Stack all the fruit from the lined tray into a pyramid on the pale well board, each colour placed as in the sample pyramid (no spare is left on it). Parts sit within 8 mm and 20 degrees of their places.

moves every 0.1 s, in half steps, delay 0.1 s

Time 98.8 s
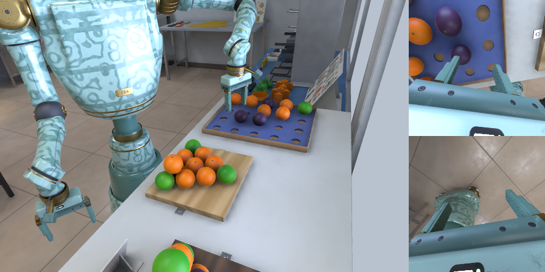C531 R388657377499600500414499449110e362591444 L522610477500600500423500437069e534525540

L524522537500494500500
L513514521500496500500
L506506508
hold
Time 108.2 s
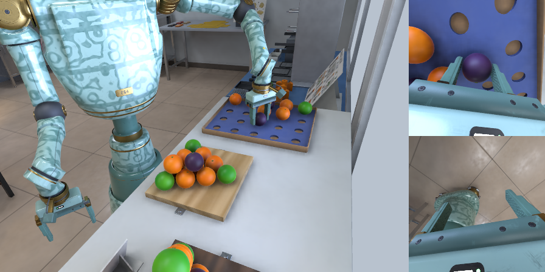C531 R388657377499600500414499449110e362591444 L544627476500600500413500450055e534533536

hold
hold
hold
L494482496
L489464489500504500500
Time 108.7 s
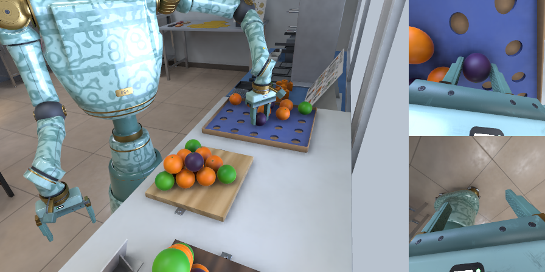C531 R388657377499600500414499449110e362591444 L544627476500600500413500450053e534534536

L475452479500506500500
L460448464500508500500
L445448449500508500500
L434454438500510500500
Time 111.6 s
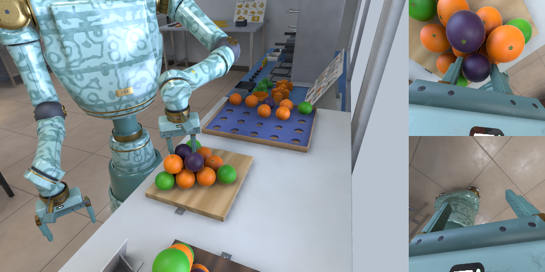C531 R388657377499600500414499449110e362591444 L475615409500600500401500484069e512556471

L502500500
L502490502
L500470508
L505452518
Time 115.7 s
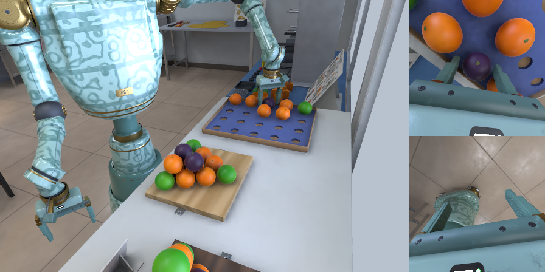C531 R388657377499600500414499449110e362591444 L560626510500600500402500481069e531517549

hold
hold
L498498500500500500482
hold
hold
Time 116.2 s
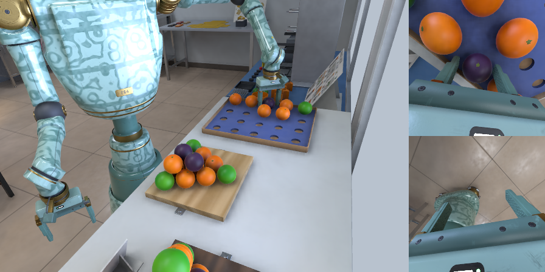C531 R388657377499600500414499449110e362591444 L560627510500600500402500481060e531518549

hold
hold
hold
L500480500500504500500
L500458498500508500500
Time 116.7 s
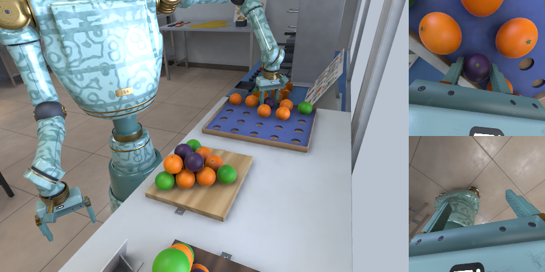C531 R388657377499600500414499449110e362591444 L560627510500600500402500482053e531517549

L494438492500514498500
L483428479500520500500
L467430452500522500500
L450442427500524500500
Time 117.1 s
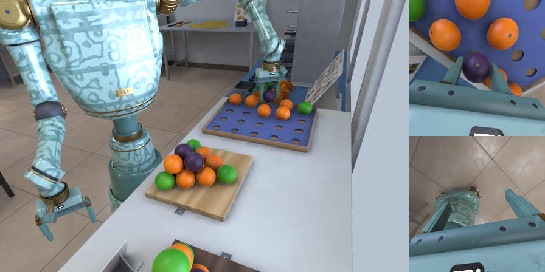C531 R388657377499600500414499449110e362591444 L559616508500600500400500491053e529511552

L441458414500526500500
L437470408500526502500
L435478408500526502500
L435482408500526500500
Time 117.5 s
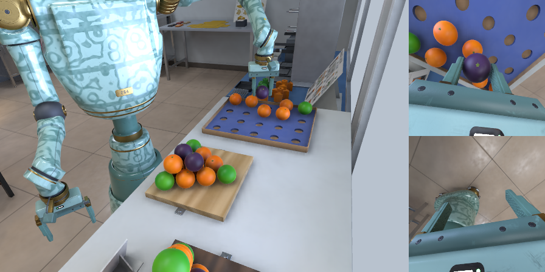C531 R388657377499600500414499449110e362591444 L547606491500600500400500509053e530512550

L435486406500524500500
L434490404500524500500e520560435
L434494404500526502500e516562425
L436496404500526500500
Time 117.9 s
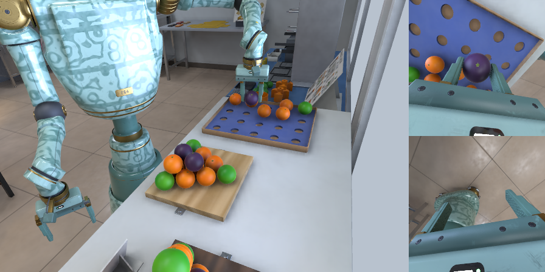C531 R388657377499600500414499449110e362591444 L533603472500600500404500527053e534524540

L433500408500526500500
L433502408498526500500
L433504408498524502500
L435508408500524500500
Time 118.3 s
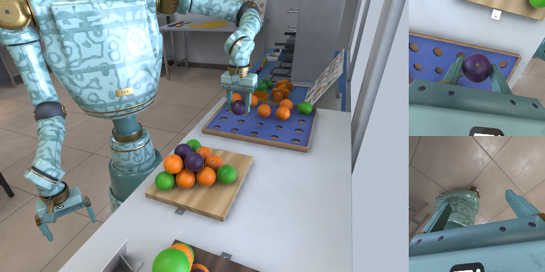C531 R388657377499600500414499449110e362591444 L520603452500600500411500545053e536537521

L433510406500526500500
L433514408500526500500
L433518410498526500500
L435522412498524500500
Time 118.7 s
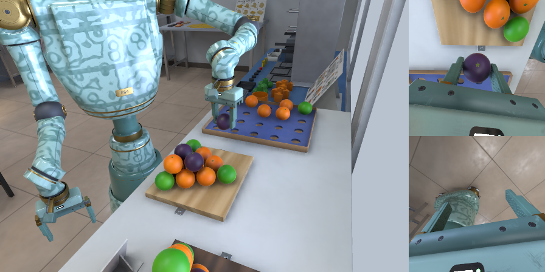C531 R388657377499600500414499449110e362591444 L506605432500600501421500561053e531546499

L444526425498524500500
L454526437498522500500
L467526454498518500500
L476524469498512500500
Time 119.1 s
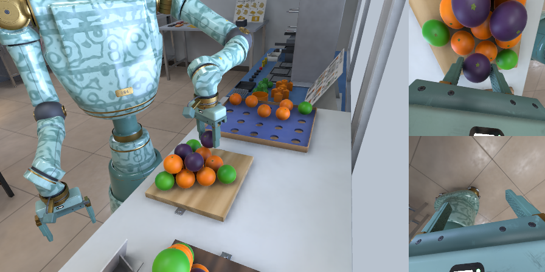C531 R388657377499600500414499449110e362591444 L494611416500600501433500574053e522552482

L485520483500506500500
L492514492
hold
L500502500
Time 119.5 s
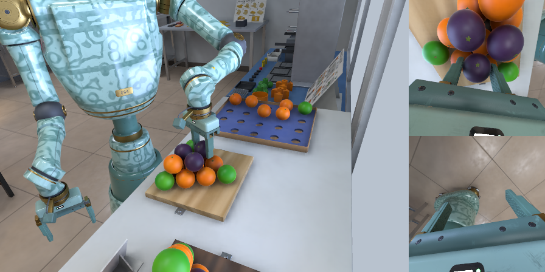C531 R388657377499600500414499449110e362591444 L490615411500600501437500578053e517554477

hold
hold
L500498502500500500516
hold
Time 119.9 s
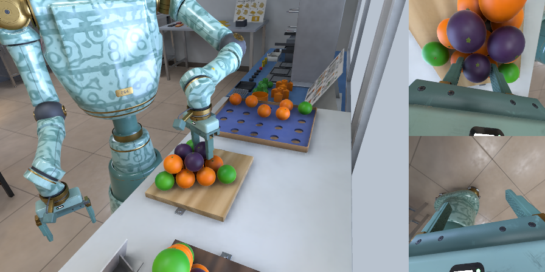C531 R388657377499600500414499449110e362591444 L490615410500600500437500578053e517554477

hold
L500500500
L500496500
L506480506500496500500
L513462515500490500500
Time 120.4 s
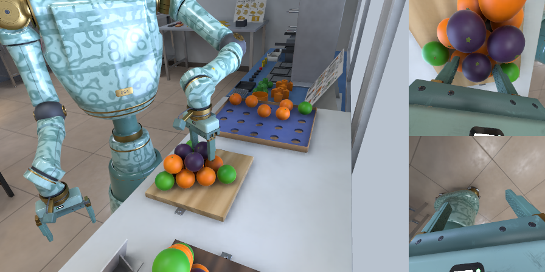C531 R388657377499600500414499449110e362591444 L490615411500600501437500578069e517554477

L526448530500482500500
L539444546500476500500
L552450565500472500500
L563460582500470500500
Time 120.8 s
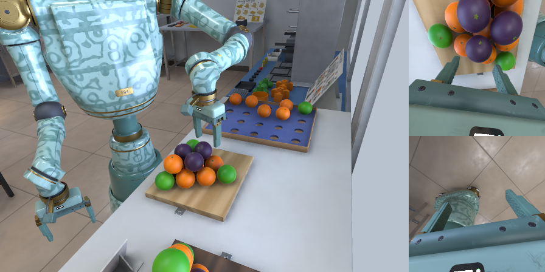C531 R388657377499600500414499449110e362591444 L495606416500600500428500570069e524549482

L569474590500470500500
L569486592502468502500
L569494594502468502500
L569500594502468500500
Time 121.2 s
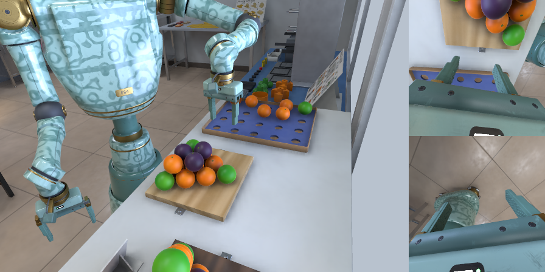C531 R388657377499600500414499449110e362591444 L509600434500600500415500552069e534541502

L567506594502468500500
L567510592500470500500
L567514592500470500500
L567518594502468500500
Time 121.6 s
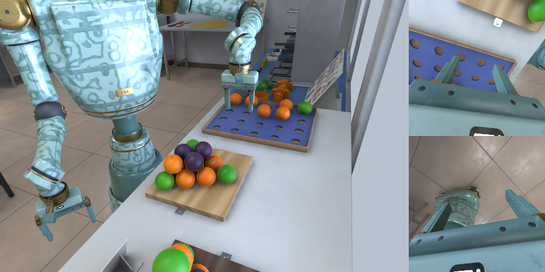C531 R388657377499600500414499449110e362591444 L523600454500600500405500531069e536534524

L567520592502468500500
L567524590500470500500
L565528590500470498500
L563532588500470498500
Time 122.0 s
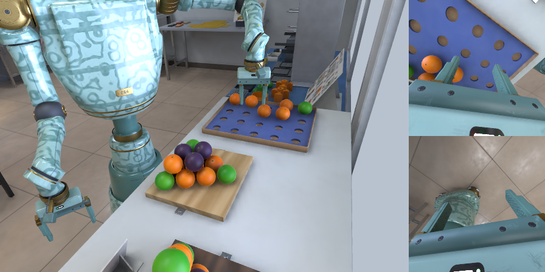C531 R388657377499600500414499449110e362591444 L537605473500600500400500509069e534524540

L554532577500470500500
L544530563500472500500
L531526544500478500500
L520520529500484500500
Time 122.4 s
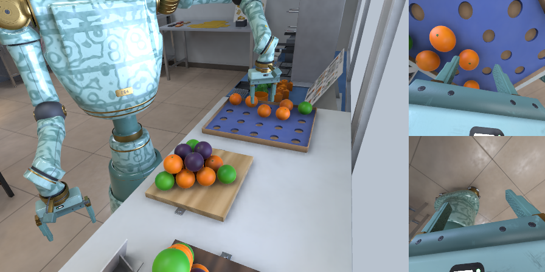C531 R388657377499600500414499449110e362591444 L549612489500600500401500487069e532517547

L509510515
L504502504
hold
hold
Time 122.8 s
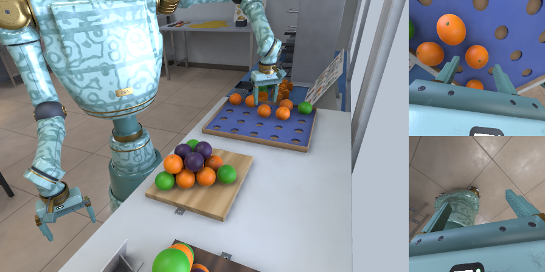C531 R388657377499600500414499449110e362591444 L552615493500600500402500480069e532517548

L500520500
L500540500
L498550500
L500548500
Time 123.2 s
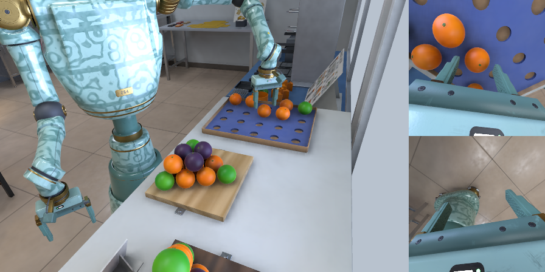C531 R388657377499600500414499449110e362591444 L552620493500600500402500480069e532519547

L500534500
L498520500
L500508502
hold
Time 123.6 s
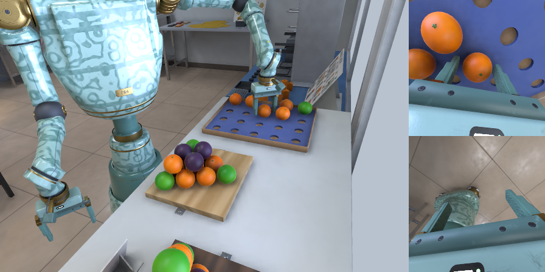C531 R388657377499600500414499449110e362591444 L552627493500600500402500480069e533524544

L500500500
L498500500500500500482
hold
hold
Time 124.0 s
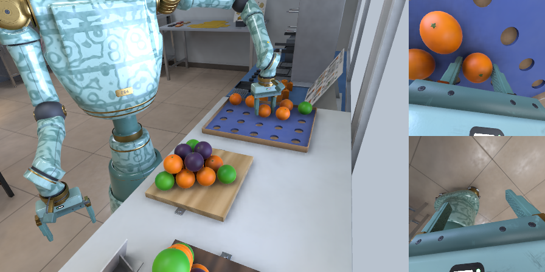C531 R388657377499600500414499449110e362591444 L552627493500600500402500480055e533524544

hold
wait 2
L498482494500496500500
L493464486500492498500
L484452467500488498500
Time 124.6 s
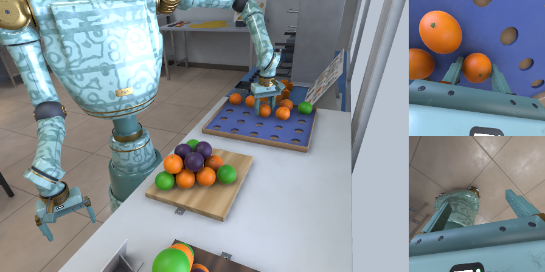C531 R388657377499600500414499449110e362591444 L552626493500600500402500479053e533524544

L473450448500484500500
L464454430500480500500
L457460417500478500500
L451466411500478500500
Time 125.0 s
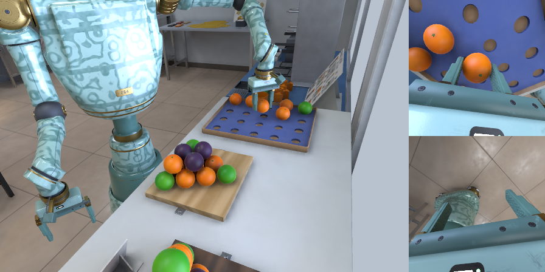C531 R388657377499600500414499449110e362591444 L547616483501600500405501468053e533523543

L451470409500478502500
L451474407500478500500
L449480405500476500500
L449484405500476500500
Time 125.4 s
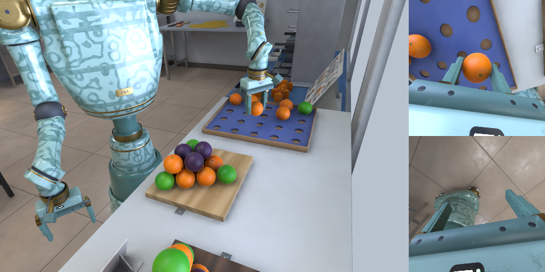C531 R388657377499600500414499449110e362591444 L537610464500600500411500453053e535532532

L449486407500478500500e501532414
L447488407500478500500
L447490405498478500500
L447494407498478500500
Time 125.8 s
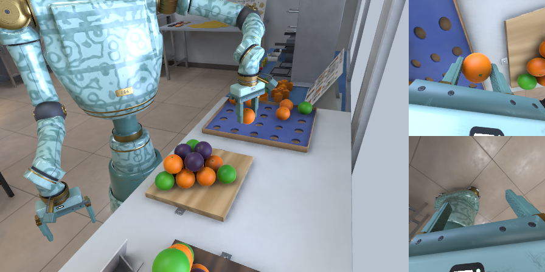C531 R388657377499600500414499449110e362591444 L525607441500600500422500438053e535541509

L447498407500478500500
L447500407500476500500
L447504407498476500500
L445510409498478498500
